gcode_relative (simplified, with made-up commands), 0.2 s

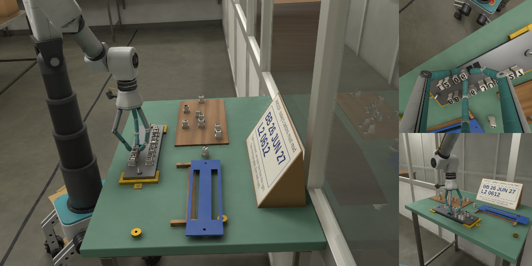R 123 -478 41, -4 -5 -100, 100 -2 -4, 27, tips 0 -21 199, 16 10 199, -18 10 199. Base. Camera -211 -1481 680, 43 75 -50, 85 -53 -5

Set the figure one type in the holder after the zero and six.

G91 G1 X10.2 Y-6.8 Z20.7 A0.8 B-0.8 C0.0 S28.2
